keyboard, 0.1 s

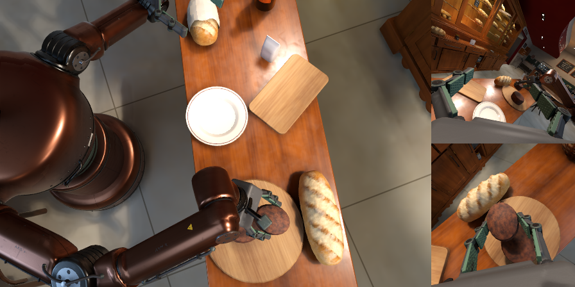R 136 858 2, 54 82 -21, -36 0 -93, 76. L -28 694 478, 78 7 -63, -58 -31 -75, 138. Camera 999, 0 97 23, 100 0 0

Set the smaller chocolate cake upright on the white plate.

R> a10 w23 q3 x2
